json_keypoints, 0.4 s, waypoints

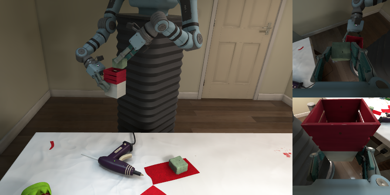R 351 44 94, -18 83 -53, 98 21 0, 77. L 375 140 256, 29 -65 -71, -93 -38 -3, 55. Camera 987 814 485, -69 -59 -42, -66 75 5
{"right": {"points": [372.9, -55.6, 158.4, 304.2, 33.3, 94.2, 398.8, 53.9, 94.5]}, "left": {"points": [340.6, 217.7, 340.6, 340.2, 125.8, 254.8, 409.5, 154.0, 257.0]}}

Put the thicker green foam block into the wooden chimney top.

{"right": {"points": [372.5, -55.6, 158.9, 309.3, 34.5, 94.6, 393.3, 52.7, 94.9]}, "left": {"points": [326.5, 160.8, 340.9, 310.8, 70.0, 255.6, 383.4, 86.6, 257.0]}}
